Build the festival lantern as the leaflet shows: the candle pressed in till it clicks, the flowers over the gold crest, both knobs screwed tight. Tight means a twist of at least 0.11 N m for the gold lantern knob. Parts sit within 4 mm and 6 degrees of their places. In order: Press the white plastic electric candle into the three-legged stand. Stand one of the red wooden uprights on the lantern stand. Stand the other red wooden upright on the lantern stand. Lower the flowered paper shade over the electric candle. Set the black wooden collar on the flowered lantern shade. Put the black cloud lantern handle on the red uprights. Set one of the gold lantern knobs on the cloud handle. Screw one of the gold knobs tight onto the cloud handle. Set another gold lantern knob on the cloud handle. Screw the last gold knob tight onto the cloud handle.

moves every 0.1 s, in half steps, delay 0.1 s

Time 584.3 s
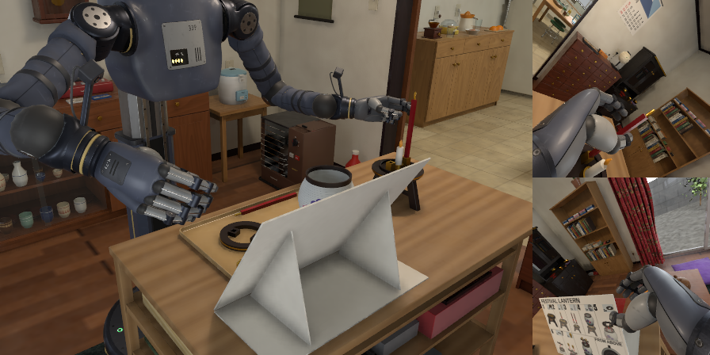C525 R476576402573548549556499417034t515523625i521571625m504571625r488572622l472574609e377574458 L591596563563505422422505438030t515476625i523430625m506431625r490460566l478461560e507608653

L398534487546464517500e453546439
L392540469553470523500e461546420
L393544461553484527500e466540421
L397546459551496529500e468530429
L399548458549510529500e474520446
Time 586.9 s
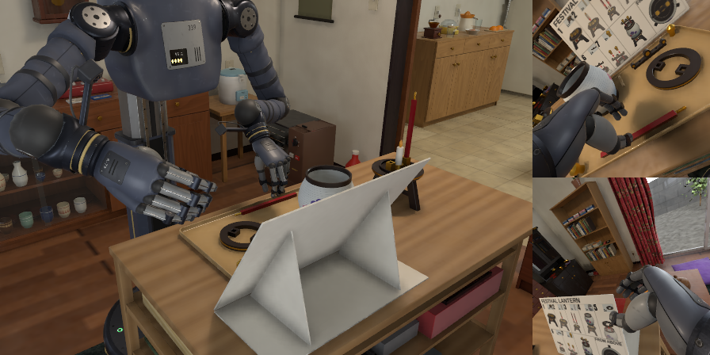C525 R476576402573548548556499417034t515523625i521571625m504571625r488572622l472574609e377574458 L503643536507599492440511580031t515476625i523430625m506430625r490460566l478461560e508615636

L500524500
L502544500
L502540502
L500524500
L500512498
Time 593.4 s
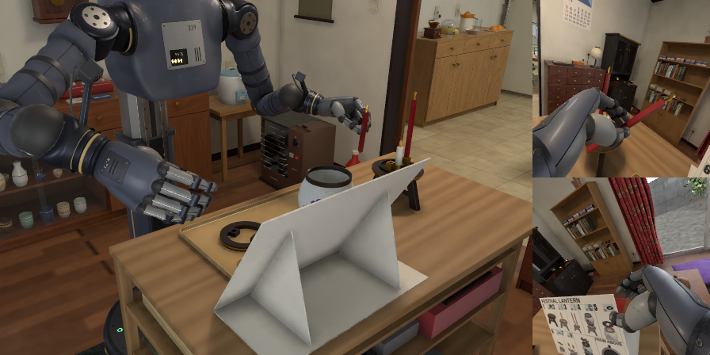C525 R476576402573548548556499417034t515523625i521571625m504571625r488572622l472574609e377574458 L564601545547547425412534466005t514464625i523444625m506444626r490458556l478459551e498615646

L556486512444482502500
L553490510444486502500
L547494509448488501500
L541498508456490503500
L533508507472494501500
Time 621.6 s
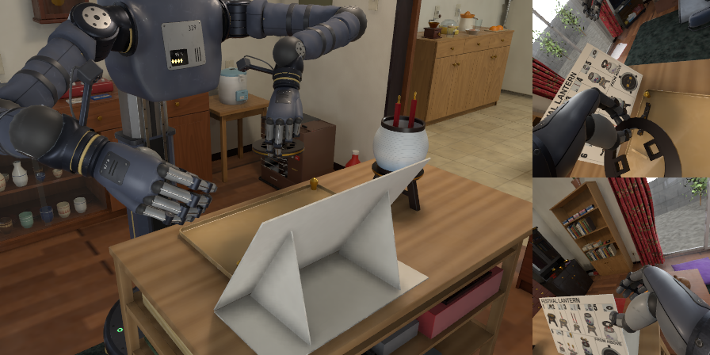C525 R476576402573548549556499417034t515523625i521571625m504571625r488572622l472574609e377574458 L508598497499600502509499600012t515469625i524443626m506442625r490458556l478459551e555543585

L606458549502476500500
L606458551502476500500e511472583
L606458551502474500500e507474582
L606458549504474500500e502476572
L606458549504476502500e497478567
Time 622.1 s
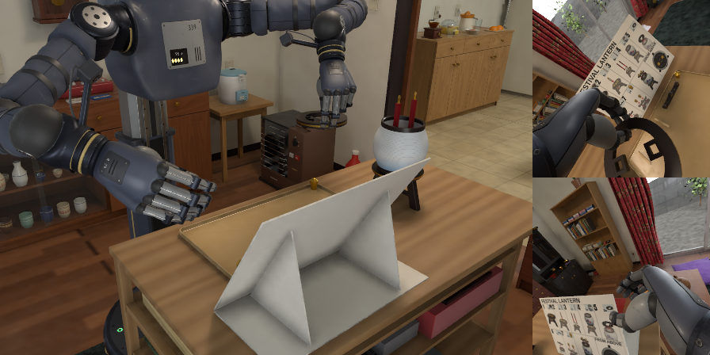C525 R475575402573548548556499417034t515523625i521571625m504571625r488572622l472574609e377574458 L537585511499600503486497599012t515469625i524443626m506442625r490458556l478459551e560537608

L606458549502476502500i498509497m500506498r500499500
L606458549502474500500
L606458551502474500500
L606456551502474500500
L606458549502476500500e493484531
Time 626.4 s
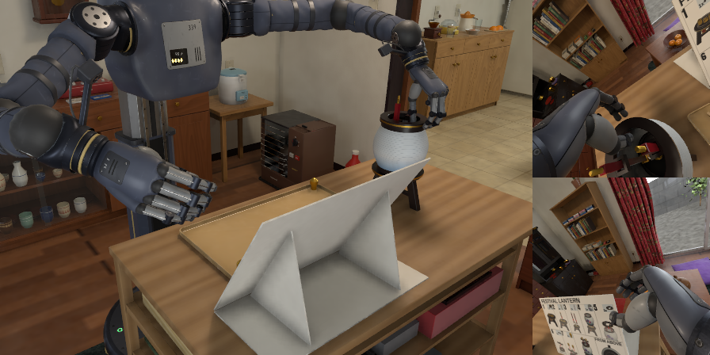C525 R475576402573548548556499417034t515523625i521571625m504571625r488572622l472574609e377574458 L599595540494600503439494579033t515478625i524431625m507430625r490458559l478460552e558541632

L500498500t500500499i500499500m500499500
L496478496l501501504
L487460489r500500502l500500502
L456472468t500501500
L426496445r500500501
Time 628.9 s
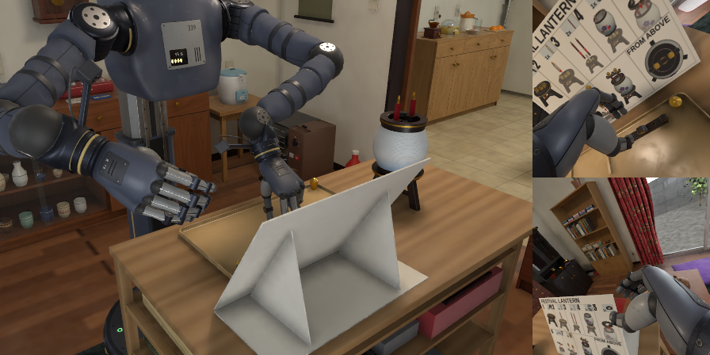C525 R475576401573548548556499417034t515523625i521571625m504571625r488572622l472574609e377574458 L506635476500600501439499579037t515480624i524428625m507427625r490460566l478461559e537565559

L500530502
hold
hold
hold
L502526500t500495500i500504500m500505500
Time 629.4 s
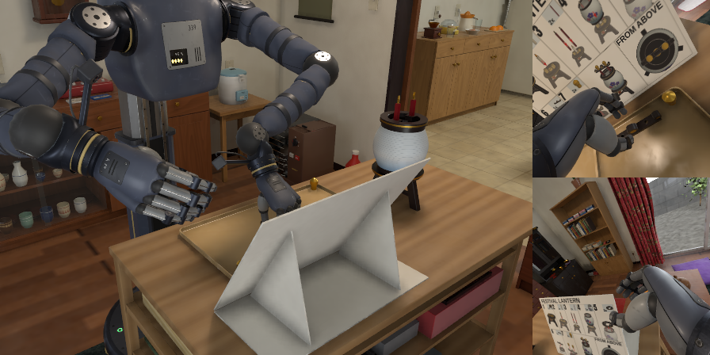C525 R475576402573548548556499417034t515523625i521571625m504571625r488572622l472574609e377574458 L505642476500600500439500579037t515480624i524428625m507427625r490460566l478461559e535569559

L502548500
L500544500m500505500
L500528500t500496500i500504500m500505500
L498514500t500497500m500505500
Lt500497500i500504500m500505500
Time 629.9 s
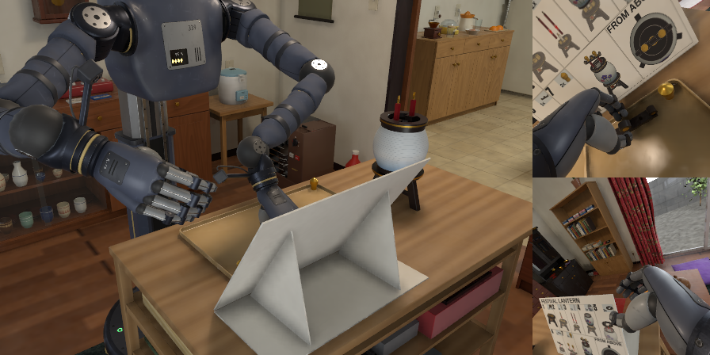C525 R475576402573548548556499417034t515523625i521571625m504571625r488572622l472574609e377574458 L505651476500600500439500579025t515474624i524433625m507434625r490460566l478461559e533574559

Lt500496500i500504500m500505500
Li500504500m500505500
Lt500496500i500504500m500505500
L500500500t500496500i500504500m500505500
L500492500t500496500i500504500m500505500
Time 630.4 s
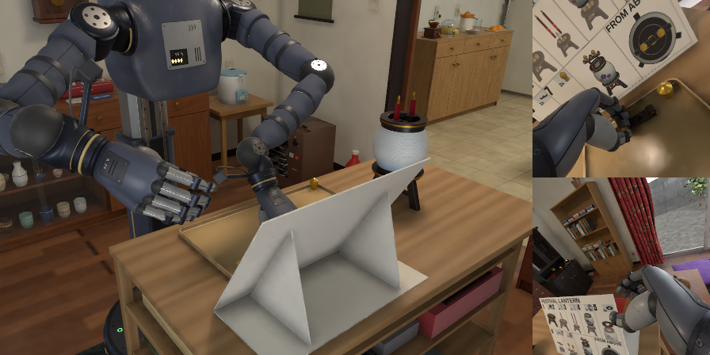C525 R475576402573548548556499417034t515523625i521571625m504571625r488572622l472574609e377574458 L505651476500600500439500579014t515469624i524439625m507441625r490460566l478461559e532574559

L500480500t500496500i500504500m500499500
L502460500t499501500i500504500e516466498
L502448500t500498499i499500500m500502499e518458498
L500462500t501493498i499502499m499506498r500500499
Lt502487496i499503498m499509497r500500497l501500497
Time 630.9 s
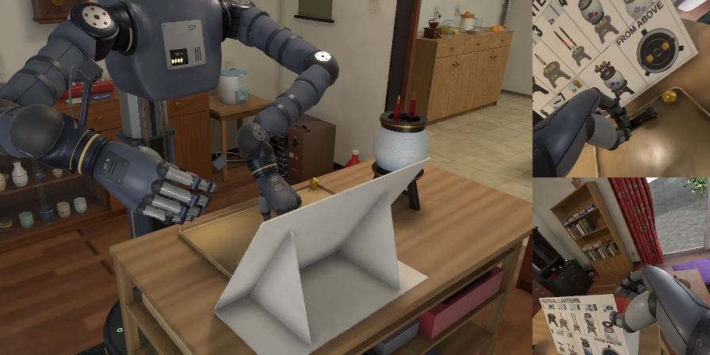C525 R475576402573548548556499417034t515523625i521571625m504571625r488572622l472574609e377574458 L505641476500600500439500579010t515468624i524442625m507443625r490460566l478461559e535569559

Lt501485495i499506498
Lr500500497
L500500502m500507497r500500497l501499498
L507482513t501487496l501499498
L517462526500502500500r500500497l500499498
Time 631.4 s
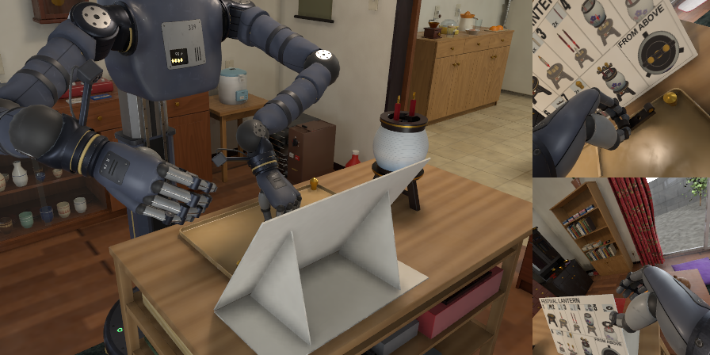C525 R475576402573548548556499417034t515523625i521571625m504571625r488572622l472574609e377574458 L505640477500600500439500579007t516465624i523442625m506444626r490460562l479460556e535568559

L529446549
L540438570500502500500t500487496m499508496r500499497l500500498e561450562
L547434580498502500500e565444578
L549434585500504498500r500499497l500499498e560446588
L549434585500504498500e552446595
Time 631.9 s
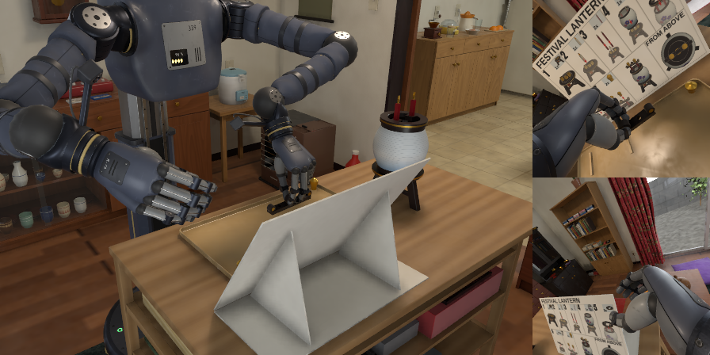C525 R476576402573548549556499417034t515523625i521571625m504571625r488572622l472574609e377574458 L515624493500600499441501580007t515465624i523442625m506444625r490459558l479460553e548558573

L549436585e543448598
L551436587500502500500r500499499l500499499e536450609
L551436587500504500500e526450614
L553436585500504500500e516452617
L555434581e505456622
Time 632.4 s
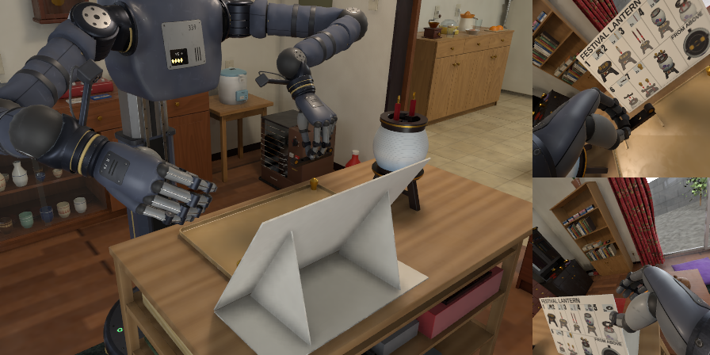C525 R476576402573548549556499417034t515523625i521571625m504571625r488572622l472574609e377574458 L529605516501600497443503582007t515465624i523442625m506444625r490458556l478458551e559546601

L560434576500502500500e495458623
L566436571500504498500
L575434562
L580436556500502500500
L587436547500504500500
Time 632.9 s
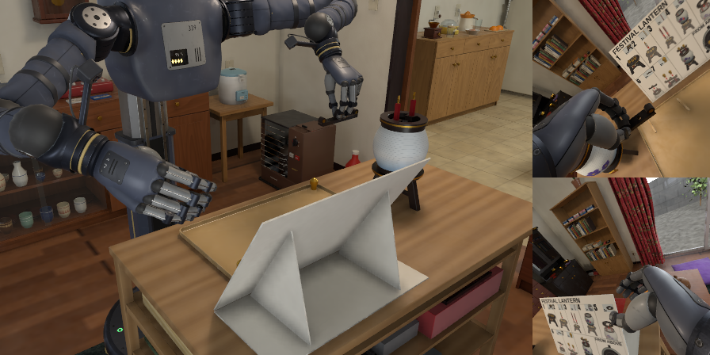C525 R475575402573548549556499417034t515523625i521571625m504571625r488572622l472574609e377574458 L547587536503600496445504584007t515465624i523442625m506444625r490458556l478458551e557537633

L591438539
L594440532500502498500
L598442530498502498500
L602446529498504498500e492490515
L602456529e495486509
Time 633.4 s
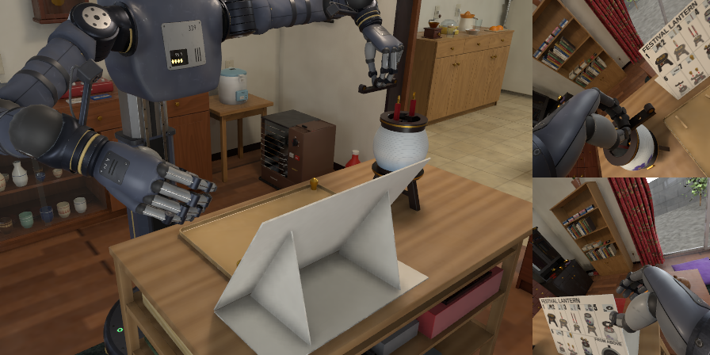C525 R475576402573548548556499417034t515523625i521571625m504571625r488572622l472574609e377574458 L573570546503600495448506585007t515465624i523442625m506444625r490458556l478458551e552536648

L587486525500502498500
L568520519500502498500
L539540510
L512544503
L500528500
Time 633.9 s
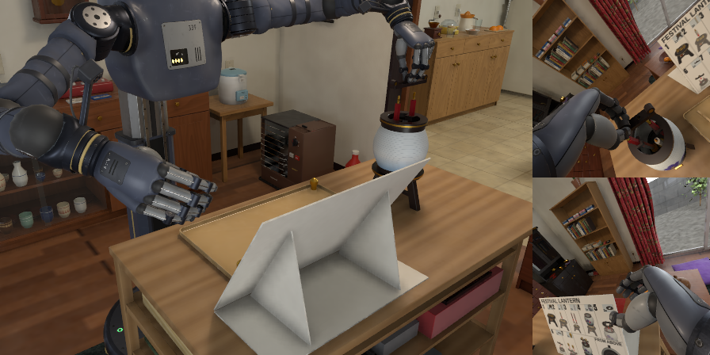C525 R476576402573548548556499417034t515523625i521571625m504571625r488572622l472574609e377574458 L591571551503600495449506586007t515465624i523442625m506444625r490458556l478458551e551536649

hold
hold
hold
L496508496498496500500t500488496r499499500
L493510495496492500500
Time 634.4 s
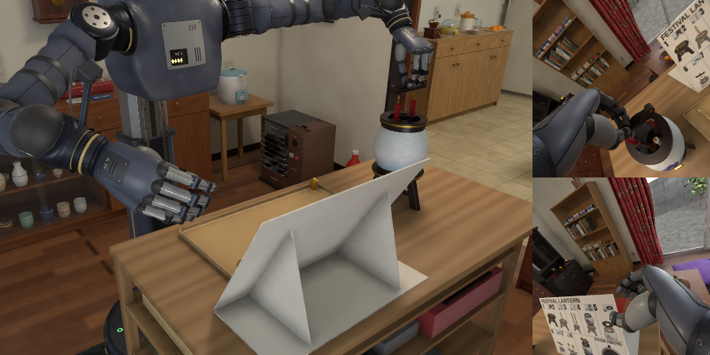C525 R476576402573548548556499417034t515523625i521571625m504571625r488572622l472574609e377574458 L591573551504600494449507586007t515465624i523442625m506444625r490458556l478458551e551537650

L496510496
L498508498
L500510500
L500512500
L500514500
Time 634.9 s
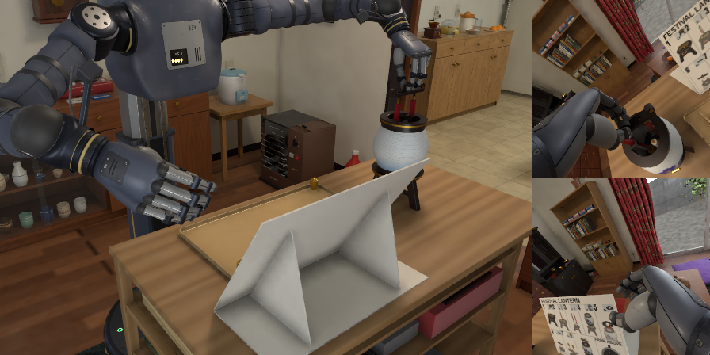C525 R475576402573548548556499417034t515523625i521571625m504571625r488572622l472574609e377574458 L590575550504600493446508584007t515465624i523442625m506444625r489457556l478458551e551537650

L500518500
L500520502500502500500
L500520504500504500500
L502516504500504500500
L502512502500504500500
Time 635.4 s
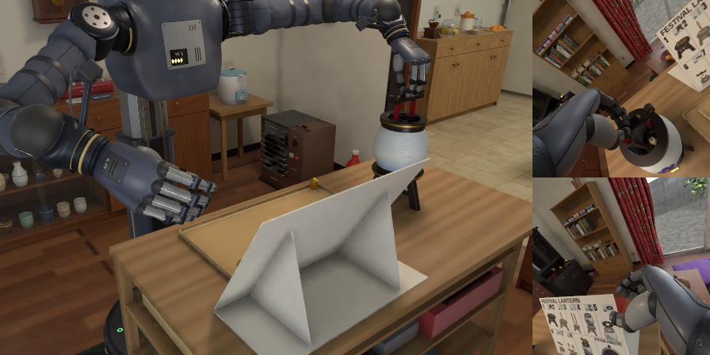C525 R476576402573548548556499417034t515523625i521571625m504571625r488572622l472574609e377574458 L590580551504600493448508585007t515465624i523442625m506444625r489457556l478458551e550539651

L502506502
hold
L500506500
hold
Lt500491497i499504498m500507497
L500502500t500497499i500502499m500502499
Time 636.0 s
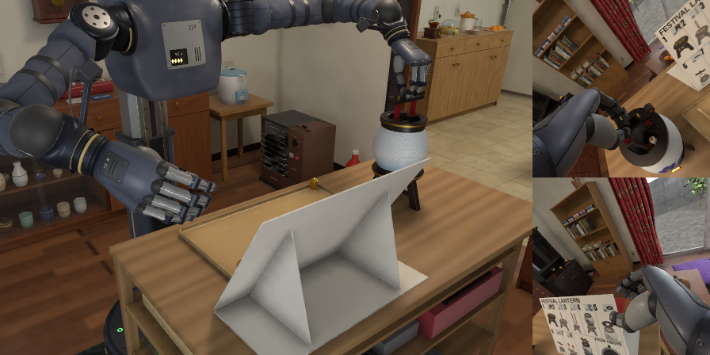C525 R475576402573548548556499417034t515523625i521571625m504571625r488572622l472574609e377574458 L591580551504600493449508586007t515466624i523442625m506444625r489457556l478458551e550539651

L500500500t500501500i500499500m500499500
Lt500502500i500497500m500498500
Lt500503500i500496500m500496500
Lt500504500i500495500m500495500
Lt500510500i500490501m500487500r500502503l501502503
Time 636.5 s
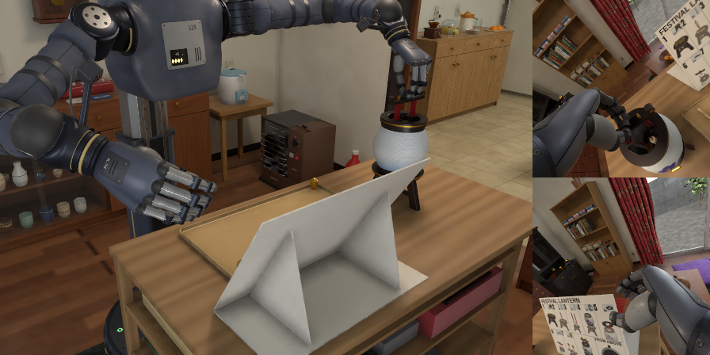C525 R476576402573548548556499417034t515523625i521571625m504571625r488572622l472574609e377574458 L591580551504600493449508586014t515469624i523439625m506441625r489457556l478458551e550539651

Lt500507500m500489500r501503504l500501503
Lt500505500r500502507l500501504
Li500497500r500501505l500501502
L498496500t500504501i500496500m500497500r500500504l501502504
L498474500t500506501i500494500m500495500
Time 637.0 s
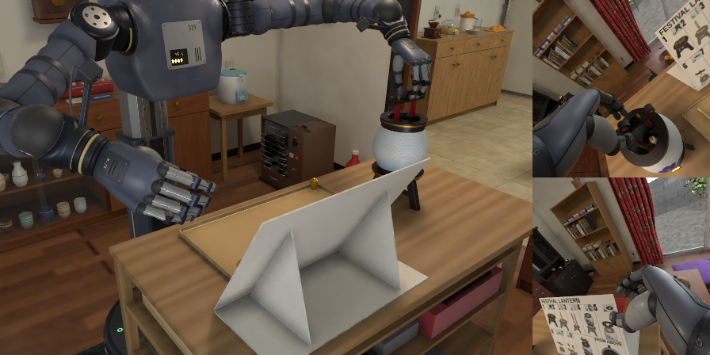C525 R476576402573548548556499417034t515523625i521571625m504571625r488572622l472574609e377574458 L591580551504600493449508586032t515477624i523430626m506429625r490460563l478460555e550539651

L492452503t500505500r500500502l501501503
L467444510502504500500r500500502
L439458516502506502500l500500502
L418502521502506502500
L408546524502504502500
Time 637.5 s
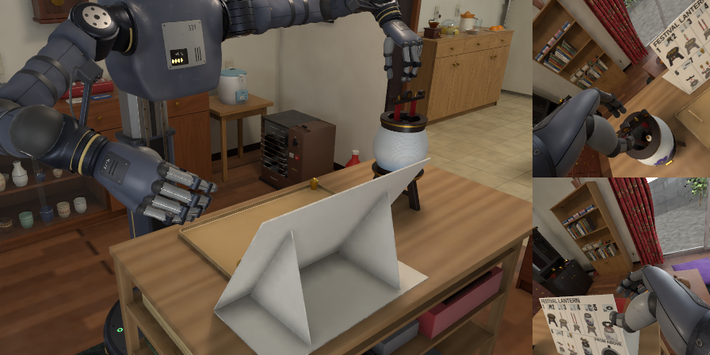C525 R476576402573548549556499417034t515523625i521571625m504571625r488572622l472574609e377574458 L582569553503600493451507587043t515482624i523424626m506424625r490460566l479461559e549537653

L408570522504504502500
L410578520504506502500
L412580519502506502500
L414580519502506502500
L416584519502506502500
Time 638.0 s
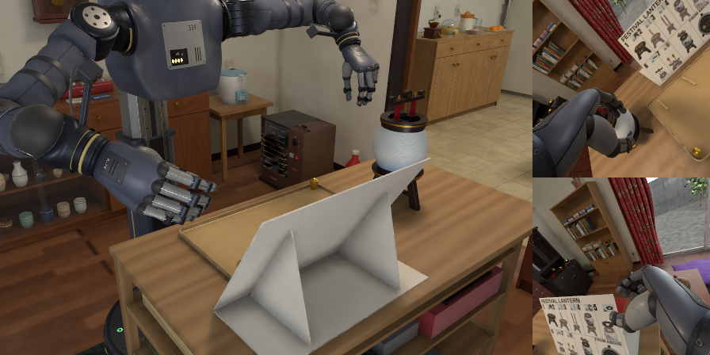C525 R476576402573548549556499417034t515523625i521571625m504571625r488572622l472574609e377574458 L557588559502600496456504589043t515482624i523424626m506424625r490460566l478461560e542542663

L421592516502506502500
L433598515502506502500
L445604512502506502500
L459610508502506502500
L472612505502506502500e527514467
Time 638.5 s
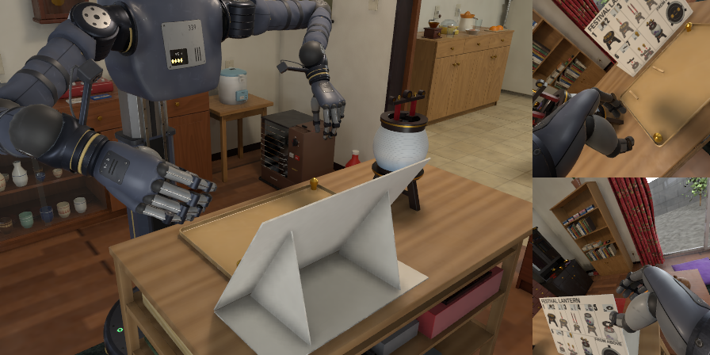C525 R475575402573548548556499417034t515523625i521571625m504571625r488572622l472574609e377574458 L538614563501600498461502592043t515482624i523424626m506424625r490460566l478461560e541545664

L486606501502504502500
L496590500502504500500
L496572500
L498550500
L500528500
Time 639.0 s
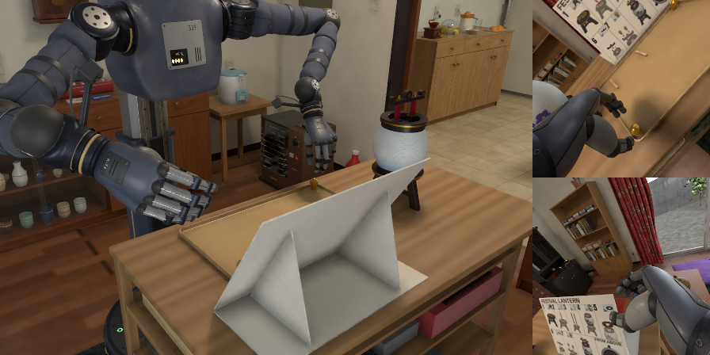C525 R476576402573549548556499417034t515523625i521571625m504571625r488572622l472574609e377574458 L535638564500600500464500593043t515482624i523424626m506424625r490460566l478461560e548551655

hold
hold
hold
hold
L500526500t500495500i500506500m500505500
L500548500
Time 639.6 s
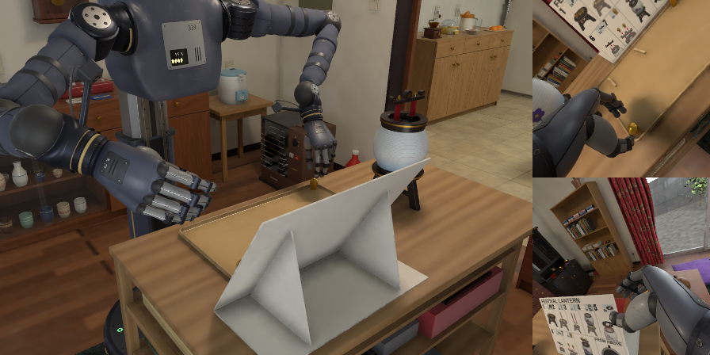C525 R475575402573548548556499417034t515523625i521571625m504571625r488572622l472574609e377574458 L535640564500600500464500593043t515482624i523424626m506424625r490460566l478461560e548552653

L500546500t500495500i500506500m500505500
L500528500t500496500i500506500m500505500
L498514502t500496500i500506500m500505500
Li500506500m500505500
Lt500496500i500506500m500505500
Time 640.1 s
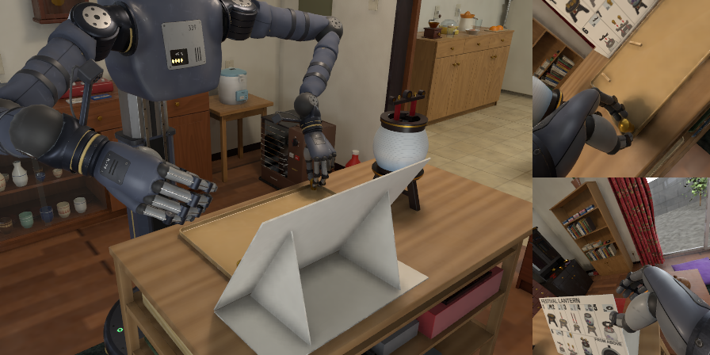C525 R476576402573548548556499417034t515523625i521571625m504571625r488572622l472574609e377574458 L535648564500600500464500593026t515475624i523434626m506433625r490460566l478461560e550556650

Lt500496500i500506500m500505500
Lt500496500i500507500m500505500
Lt500501500i500503500m500505500
L500494500t500499500i500503499m500501500
L500480500t501492498i499504498m500502498r500500499l500500499
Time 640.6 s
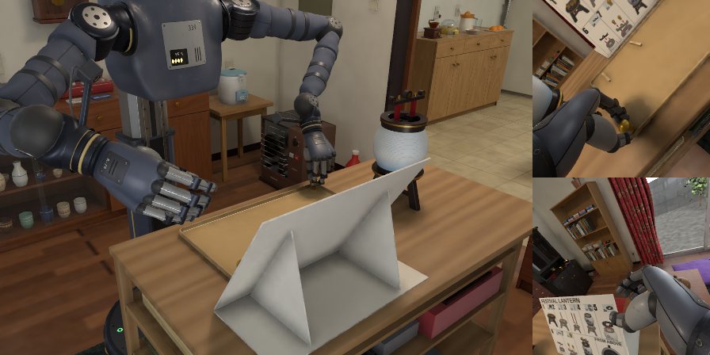C525 R475576402573548548556499417034t515523625i521571625m504571625r488572622l472574609e377574458 L535648564500600500464500593019t515474625i524441626m506439626r490460566l478461560e550556650

L500460500t501485497i499506498m500503498r500500497l501500497
L498448500t502482495i499508497m500506497
L498464500t502484496r500500497l501499497
Li498510497m500507497r500500497l501499497
L500502498
